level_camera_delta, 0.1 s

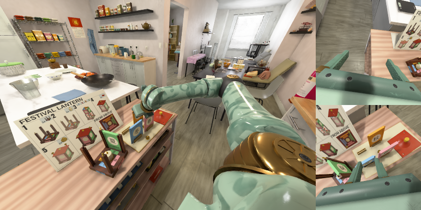R -91 345 443, -38 77 51, 82 1 58, 37. L -539 279 -74, -47 74 48, 71 -1 71, 110. Base. Head -45 33. Camera 572, 0 54 84, 100 0 0

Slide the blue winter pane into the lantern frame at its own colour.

R494502500500519500501 L500500500 B500500500
